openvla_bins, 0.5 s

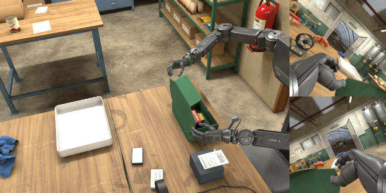R 165 -122 1541, -20 83 -53, -97 -25 -3, 30, tips 13 18 104, 18 61 105, 4 60 105, -11 62 102, -23 63 92. L 230 134 1258, -59 -37 72, 79 -43 44, 30, tips 13 -18 104, 18 -60 105, 3 -60 105, -10 -61 102, -23 -63 92. Base. Camera 1915, -6 -76 -64

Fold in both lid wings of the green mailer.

107 138 136 100 147 93 95 128 128 128 128 128 128 128 128 128 128 128 128 128 128 128 128 128 128 128 128 128 95 128 128 128 128 128 128 128 128 128 128 128 128 128 128 128 128 128 128
